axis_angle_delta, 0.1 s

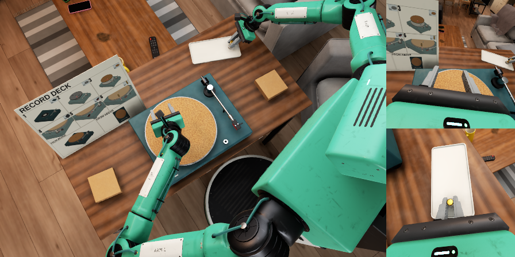R 611 -412 37, 30 49 -82, 85 -53 0, 14. L 568 93 200, 76 -36 -55, -43 -90 0, 60. Base. Camera 216 309 1247, 19 -22 -96, -74 -67 0

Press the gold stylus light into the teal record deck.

right position: 0.0 0.0 0.0; gripper: 0.0
left position: 0.0 0.0 0.0
